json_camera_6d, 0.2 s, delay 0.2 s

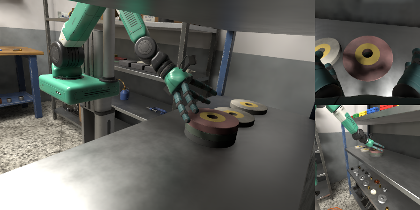R 141 9 600, 68 71 -17, -47 25 -84, 126, tips 18 -101 127, 18 102 129, -18 99 131, -18 -99 132. Camera 272, 8 -94 -32
{"arm": {"position": [0.141, 0.009, 0.600], "rotation": [0.557, -0.657, -0.508, -0.474, 0.251, -0.844], "gripper": 0.126, "thumb": [0.018, -0.101, 0.127], "index": [0.018, 0.102, 0.129], "middle": [-0.018, 0.099, 0.131], "ring": [-0.018, -0.099, 0.132]}}

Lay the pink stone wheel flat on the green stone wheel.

{"arm": {"position": [0.060, -0.029, 0.635], "rotation": [0.558, -0.656, -0.509, -0.474, 0.252, -0.844], "gripper": 0.126, "thumb": [0.018, -0.101, 0.127], "index": [0.018, 0.103, 0.128], "middle": [-0.018, 0.102, 0.129], "ring": [-0.018, -0.102, 0.128]}}
